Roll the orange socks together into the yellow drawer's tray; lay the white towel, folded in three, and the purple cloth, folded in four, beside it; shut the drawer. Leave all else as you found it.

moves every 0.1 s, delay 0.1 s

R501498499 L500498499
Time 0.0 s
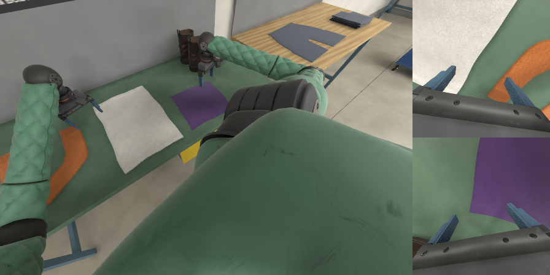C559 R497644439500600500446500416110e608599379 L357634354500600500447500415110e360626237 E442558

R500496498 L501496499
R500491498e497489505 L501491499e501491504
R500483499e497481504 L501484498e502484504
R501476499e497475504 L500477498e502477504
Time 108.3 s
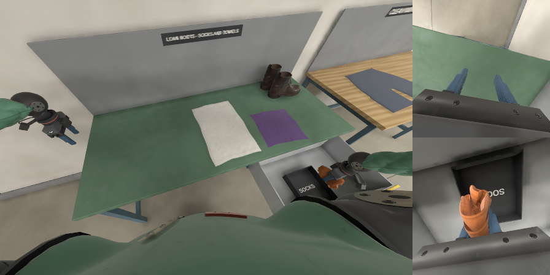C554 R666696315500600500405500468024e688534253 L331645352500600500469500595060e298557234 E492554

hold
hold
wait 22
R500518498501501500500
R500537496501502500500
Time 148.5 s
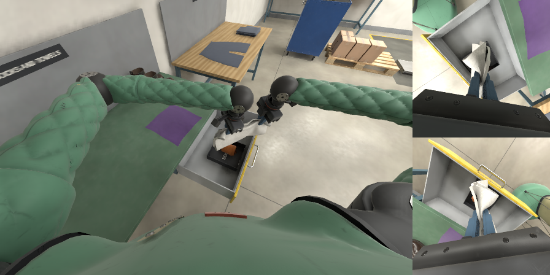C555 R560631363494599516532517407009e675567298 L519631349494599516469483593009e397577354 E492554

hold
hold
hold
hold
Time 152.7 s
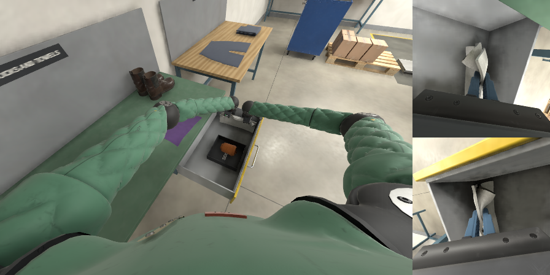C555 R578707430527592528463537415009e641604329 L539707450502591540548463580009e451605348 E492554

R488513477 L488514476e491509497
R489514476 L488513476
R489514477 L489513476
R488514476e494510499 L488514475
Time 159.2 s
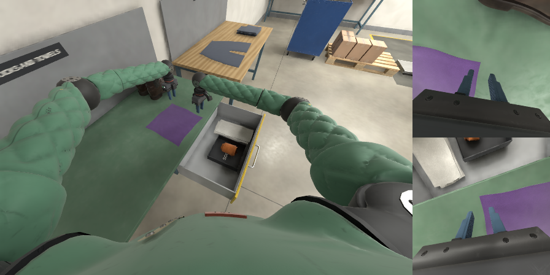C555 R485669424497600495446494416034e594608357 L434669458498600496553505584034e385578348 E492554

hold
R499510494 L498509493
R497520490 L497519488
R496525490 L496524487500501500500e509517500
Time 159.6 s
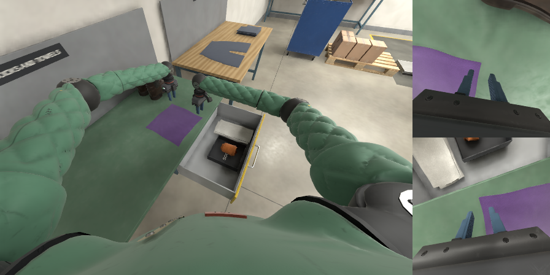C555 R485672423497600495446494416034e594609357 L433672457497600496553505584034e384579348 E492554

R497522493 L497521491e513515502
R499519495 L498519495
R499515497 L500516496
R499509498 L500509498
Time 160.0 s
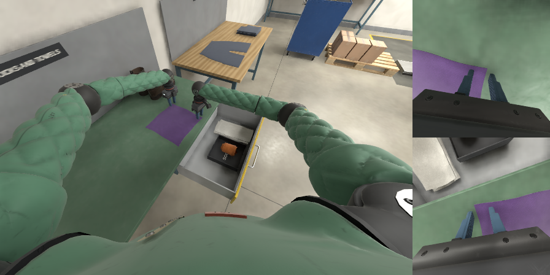C555 R484681420497600495446494416034e593613355 L433682454498600496554505584034e383583346 E492554

hold
hold
R500502499500500500465 L500502499500500500466
hold
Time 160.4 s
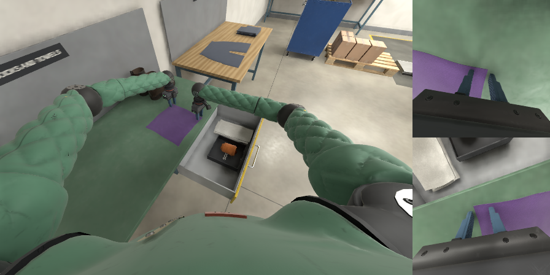C555 R484682421497600496446495416034e592614355 L433683455498600496554504584034e384585347 E492554

hold
hold
L500502498
hold
hold
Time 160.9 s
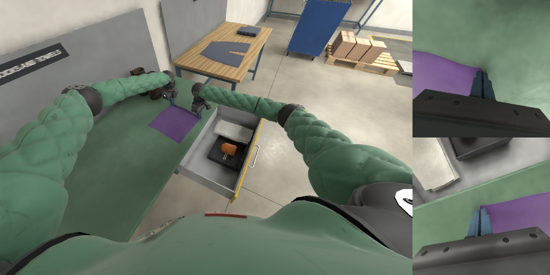C555 R484682421497600496446495416003e592614355 L433682455498600496554505584002e384585347 E492554

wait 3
R500500498 L499500497
R497488493501500499500 L496487492501500499500
R492474486503500498500 L492474485503500498500
R487465478506500496500 L486465479506500496500e462485485
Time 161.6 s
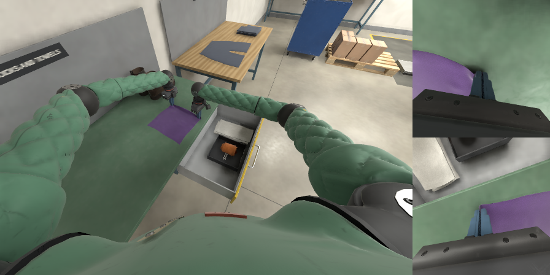C555 R483680419498600497446496416003e592614354 L431680452498600497554503584002e381584345 E492554

R485466471508500494500 L484466472508500495500e455486478
R482473466511500493500 L481471466510500493500e449492470
R480480463512500492500e484493508 L479478463512500491500e446498462
R479487460513500491500 L476487461513500491500e445503455
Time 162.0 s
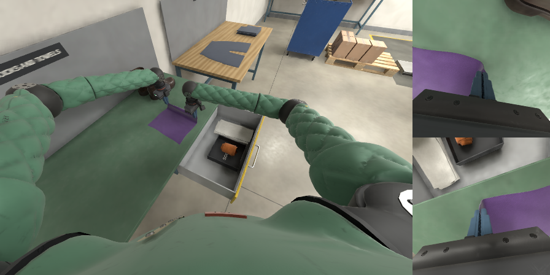C555 R477667407506599510447512416003e593610357 L425667441506599510554488583002e359576335 E492554

R479493460513500491500 L477494460513500491500e450506453
R479503459513500491500 L477503460513500491500e455510452
R479509459513500492500 L477508460513500491500
R481513461512500492500 L479513461513500492500
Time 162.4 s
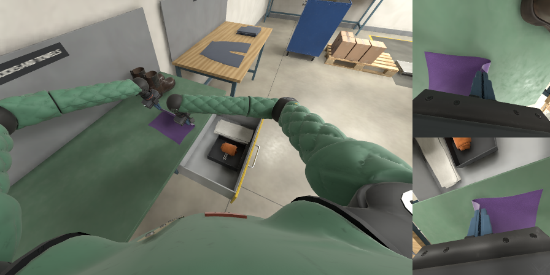C555 R468666391518594529450534421003e585609360 L416667425518594528551466579002e336576315 E492554

R483515464511500493500 L480515464512500493500
R485516470510500494500 L483517469510500494500
R488516476508500495500 L486516476508500495500
R490517478507500495500 L488517479507500495500
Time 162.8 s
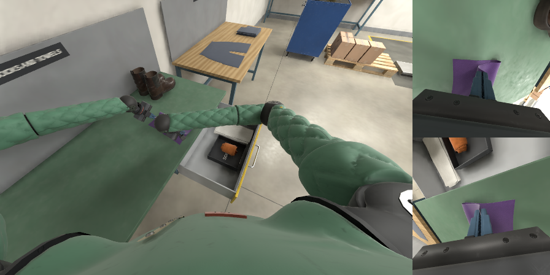C555 R461673378527586543454550427003e573615361 L409673412527587542547450573002e323581296 E492554

R491517480506500496500 L488516481507500496500
R494509488e483504499 L492509488
R499503495501501499500 L497503495502499499500
hold
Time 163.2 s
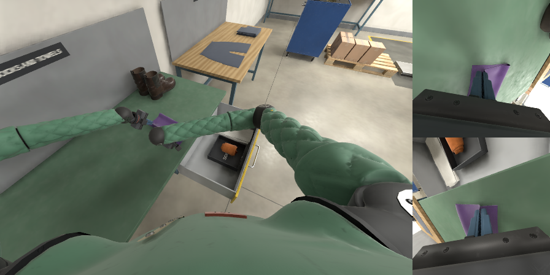C555 R457679372531582549456557431003e565618360 L405679406531582548545443569002e318584286 E492554

hold
L500498500
hold
R501498499500500500526 L499498499501500501526
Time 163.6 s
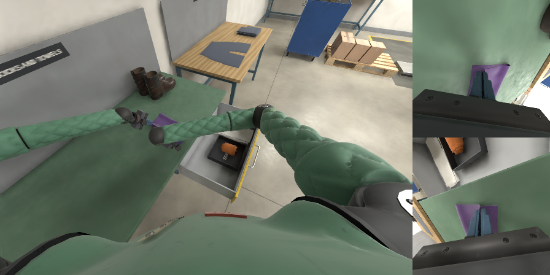C555 R457679372531582548456557431003e564618360 L404679406531582548544443569002e318585285 E492554

hold
L500498500500500500500
hold
hold
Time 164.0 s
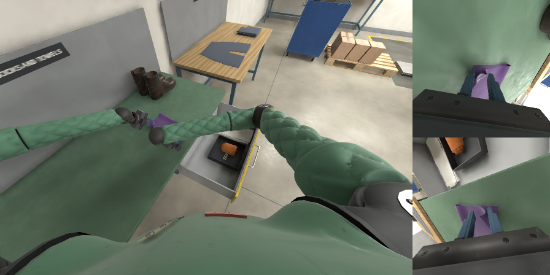C555 R457679372531582548456557431028e564618360 L404679406531582548544442569028e318585285 E492554

hold
R500498498 L500497497
R494492489e486486508 L494492489
R488486482500499500500e477471516 L488486480500499500500
R483483493497493501500e480461519 L486483479497493500500
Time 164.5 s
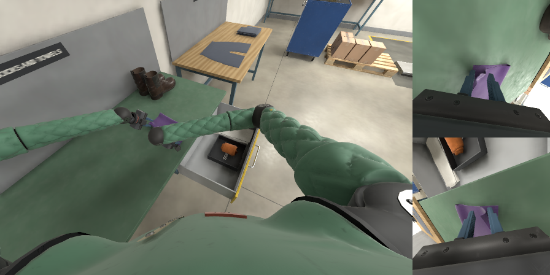C555 R456678370531582548456557431029e563616360 L403678405531582548544443569028e317584283 E492554

R482485511492487502500e493469514 L488485485493487501500
R483487531489482503500e505473511 L492487494489482501500
R483489542487478504500 L494488498486479501500
R482488546486476505500e511487505 L495488499486477501500e508495519
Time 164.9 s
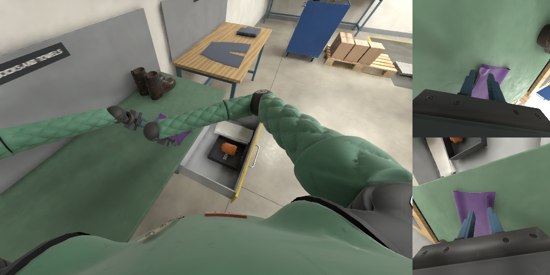C555 R449672374522587545467550420029e560603368 L398672399523586545532449580028e315581280 E492554

R482488545486475505500e508493502 L493489498486476501500
R481488545487475505500 L493489498486476501500
R481488544487475504500 L494489498486476500500
R479490542487474503500 L497492500487475498500
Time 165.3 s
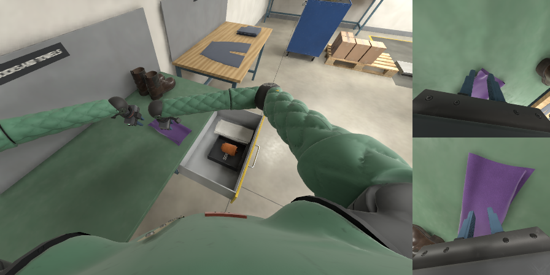C555 R440669393503595531495531405029e564597369 L394669398509594532502467594028e316578284 E492554

R477492539488473502500 L500495502488474497500
R473496535489470501500 L504497504489472496500
R471500532489468499500 L506499506490470495500
R468503529490466498500 L509502507492469494500e515509522
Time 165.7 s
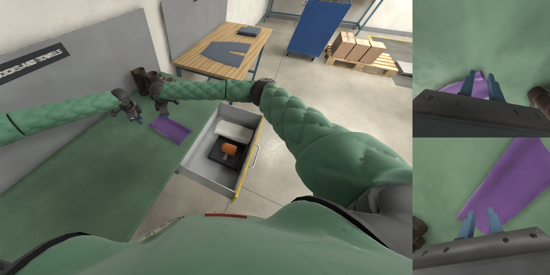C555 R431666409493599512532514406029e557593370 L393667400504598517465485593028e320579291 E492554

R469504527491467497500 L509503508493469494500e514509520
R470504525492468497500 L511503509494469493500e515511520
R472503523493469497500 L511503509494471493500
R481501515495478498500 L508501506496480496500
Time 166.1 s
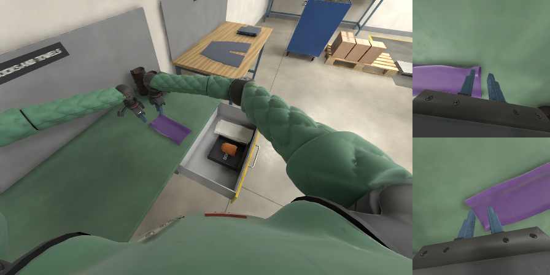C555 R418668421495600494573499431029e533591369 L397668403507599508427499568028e324581296 E492554

hold
L503498499500499500500
hold
L502498499500500500500
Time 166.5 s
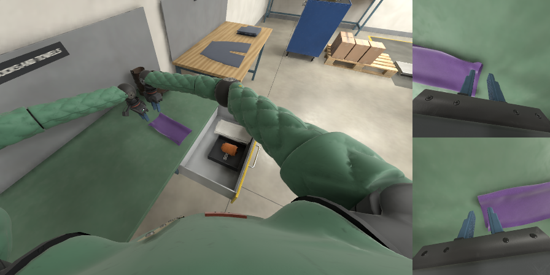C555 R413669426499599488584495447029e522590366 L400669404510599506416505554028e327583298 E492554

hold
R501503498500501499518 L503503500499501499518
R506512496499503496500 L511512503497504497500
R509520494498504495500 L517520505496506496500
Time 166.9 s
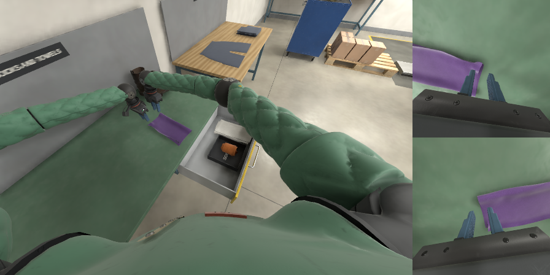C555 R413670426499599488584494446029e521590366 L399670405510599506416506555032e326583299 E492554

R509522494498504496500 L516522505497505497500
R508520496499503497500e479511489 L510520502498503499500
R505518496e478508490 L506518499
R503514497 L503515498
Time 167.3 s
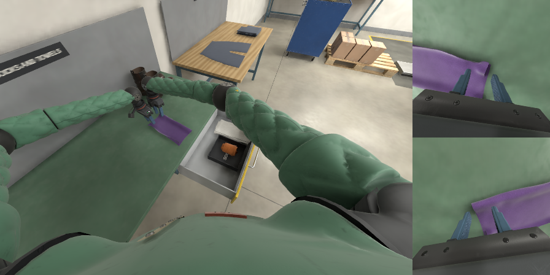C555 R416679424504599486581488442047e518594364 L405679406515599500421512560046e331589303 E492554

R501506498 L501507498
R501505498
R501505498
L501504499499500499500
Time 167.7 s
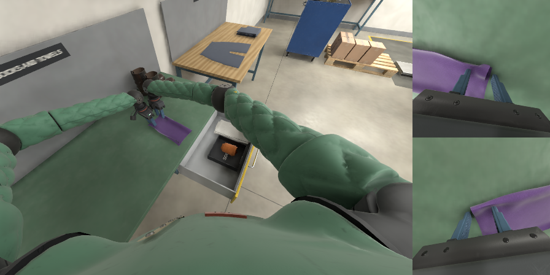C555 R416682425504599487580489442046e517595364 L405682407514599501421511560046e332590305 E492554

hold
hold
R501505498499500499460 L502504499499500499460
R501505498499500499460 L502504499499500499460
R502505498499500499460 L502504499499500499460
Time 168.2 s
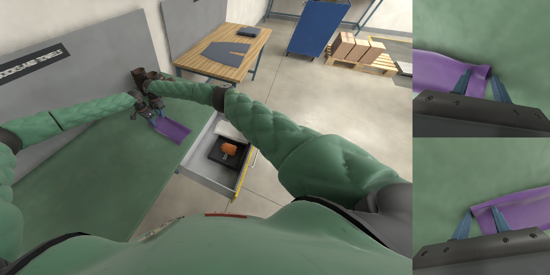C555 R415682425504599487580489442046e517596365 L405682408514599500421511560046e332590305 E492554

R502505497498500499460
L504503496500500499490
R505503496 L505503495500501499495
L503503497500500499484
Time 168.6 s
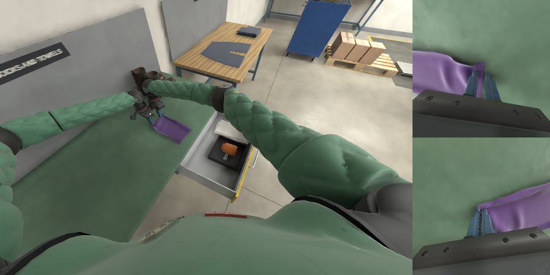C555 R416682424504599486580488442004e517595364 L405682408514599501421511560016e333590305 E492554

L503503498499500499500
hold
hold
hold
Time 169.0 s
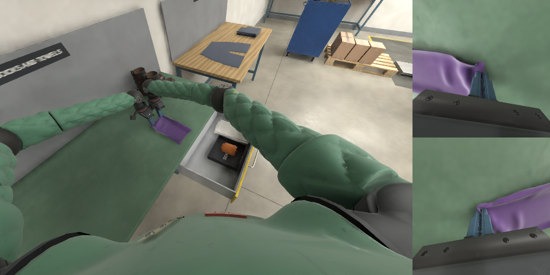C555 R415682424505599486580488442004e516596364 L405682408515599500421512560004e332591305 E492554

hold
R504499498501500501500 L503499497501500501500
R507488496502500502500 L506488495502500503500
R510478494503500504500 L510479493503500504500e500491504
R512472492503501505500 L513473491503499505500
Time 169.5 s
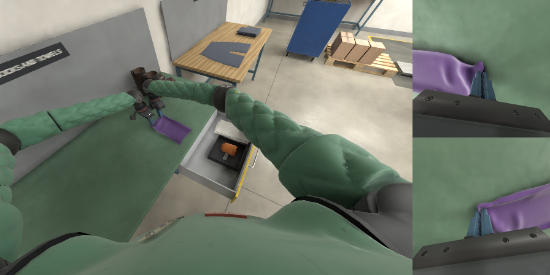C555 R417681423504599487580489442003e520595365 L406680406514599501421511560002e332590304 E492554

R514473488504501507500 L514473489504499507500
R516476486505501508500 L516477486506499508500
R519479486506501509500 L518480485507499509500
R519482486506501509500 L519483486506499509500
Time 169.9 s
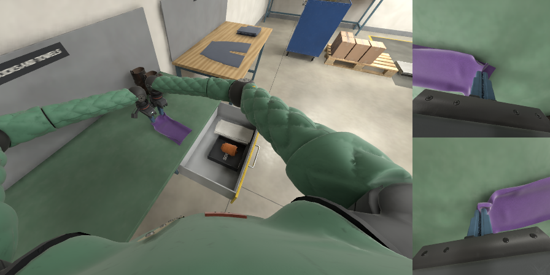C555 R422671419495600494580501440003e539592369 L411671402505600508420499560002e330584303 E492554

R516486488505501508500e532501502 L517485489505499508500
R509492493503500505500 L510492494503500505500
L503497497
hold
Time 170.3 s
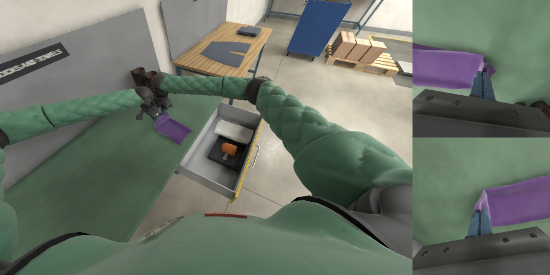C555 R427665415484599502579514440002e554591371 L417665398494599515420486558002e330582305 E492554

hold
hold
hold
R494506505497500496500 L493506505497500496500
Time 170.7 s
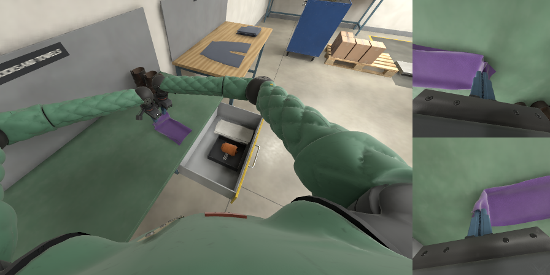C555 R427665415484599501579513440002e555591370 L417665398494599515420486558002e330582305 E492554

R485514511494499492500 L484514511494501492500
R479518513492499489500 L479519514493501489500
R480518513493499489500 L481518513493501489500
R485516511493499489500 L485515511493501489500e507510505
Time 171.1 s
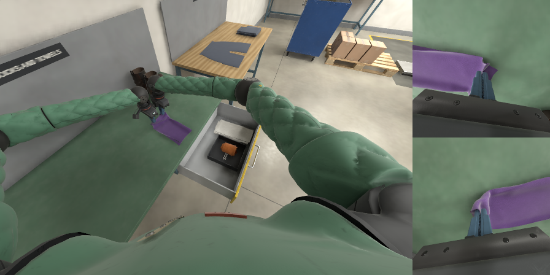C555 R422671419493600493580501440002e539592369 L411671402504600508420498560002e329585304 E492554

R490514509493499489500 L489514509493501490500
R491513507493499489500 L491512508493501490500
R493512504494499490500 L493512506493501490500
R496507501496499494500 L495507503
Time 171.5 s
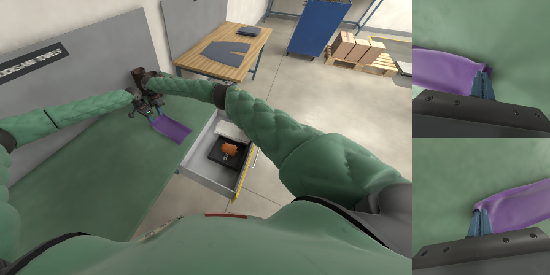C555 R417678423509598482580482443002e515593363 L406678406519598497422517560002e331588303 E492554

L499502500499500498500
L502498500500500500500
hold
hold
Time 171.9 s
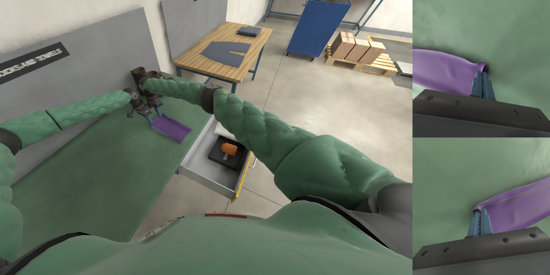C555 R416680424514597479579476444002e506593360 L405680407525597493423524559002e333590304 E492554

L500499499
R501498497500500500526 L500499498500500500526
hold
hold
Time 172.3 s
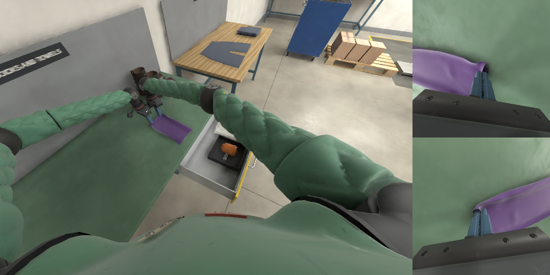C555 R415680424514597479579476444002e505593359 L405680407524597493423524559002e332590304 E492554

hold
hold
hold
R500497499 L500497500
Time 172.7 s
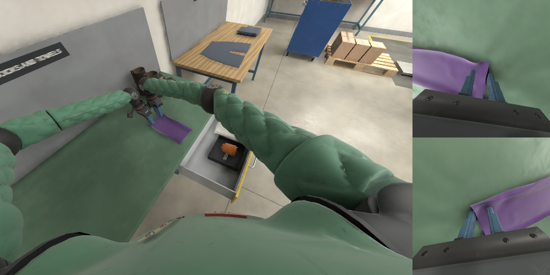C555 R415680424514597479579476444028e506593360 L405680407524597493423524559028e332590304 E492554

R496493502502500502500 L495493503502500503500
R492488505504500505500 L491488506504500505500
R495483504506501507500 L495483504505499507500
R500481500506501508500 L500481500505499508500
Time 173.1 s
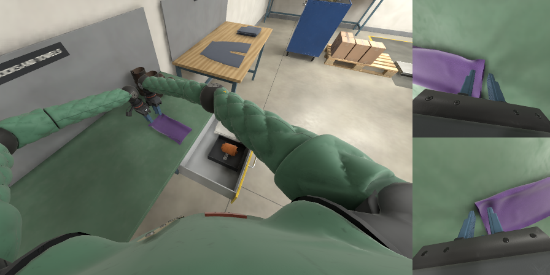C555 R413677426510598482580481443028e506592360 L402677409520598496422518560028e332589304 E492554

R506478497505501508500e523494511 L505479497505499508500
R507479495505501507500e521495509 L506480496505499507500
R505485496503501505500 L504487496
L501495498501500502500
